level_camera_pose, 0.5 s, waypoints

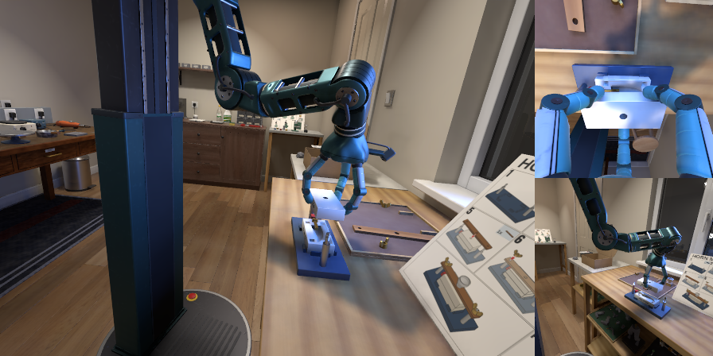R 160 193 518, -8 100 -1, -51 -5 -86, 69, tips 0 -40 152, 34 20 152, -42 24 153. Base. Camera 309, 3 29 96, 100 -9 0
R540548380492600499449495414069t500500500i500500500m500500500 B500500500

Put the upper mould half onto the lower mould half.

R539551380494600500447497415054t500504499i494496499m514492498
